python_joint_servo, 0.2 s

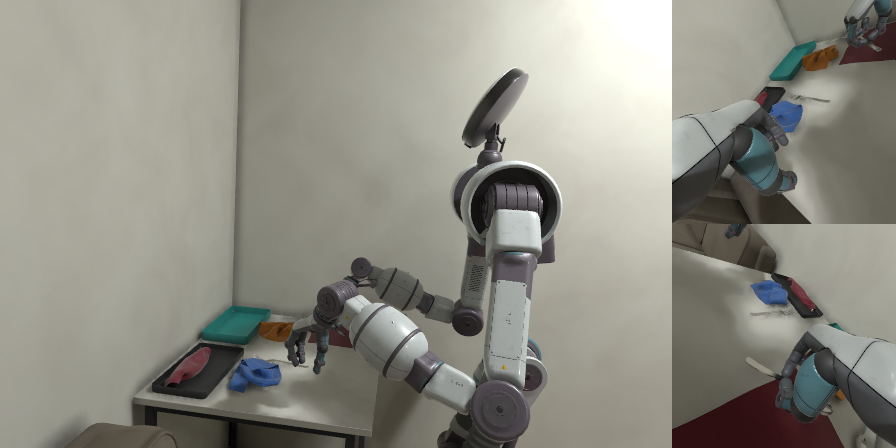R joints 6 13 6 117 36 -83 -34, 513 -243 61, 0 0 -100, 79 61 0, 0, tips 24 46 133, 27 68 136, 9 55 83. L joints 10 33 -9 125 39 -77 -6, 512 211 130, 0 0 -100, -83 55 0, 48, tips 21 -24 153, 30 -92 154, 6 -93 154. Torso joints 554. Base. Camera 266 1400 704, 16 -98 -14, -98 -17 6
right.servo_j([0.103, 0.229, 0.112, 2.044, 0.632, -1.453, -0.594])
right.gripper.move(0.000)
right.move_thumb(0.024, 0.046, 0.133)
right.move_index(0.027, 0.068, 0.136)
right.move_middle(0.009, 0.055, 0.083)
left.servo_j([0.170, 0.571, -0.162, 2.182, 0.683, -1.342, -0.100])
left.gripper.move(0.048)
left.move_thumb(0.021, -0.024, 0.153)
left.move_index(0.030, -0.092, 0.154)
left.move_middle(0.006, -0.093, 0.154)
torso.move(0.554)
base.move(0.000, 0.000, 0.000)

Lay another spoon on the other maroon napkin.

right.servo_j([0.071, 0.223, 0.131, 2.067, 0.576, -1.416, -0.501])
right.move_thumb(0.024, 0.047, 0.132)
right.move_index(0.027, 0.065, 0.134)
right.move_middle(0.009, 0.055, 0.084)
left.servo_j([0.170, 0.570, -0.164, 2.181, 0.681, -1.342, -0.100])
left.gripper.move(0.049)
left.move_middle(0.006, -0.092, 0.154)
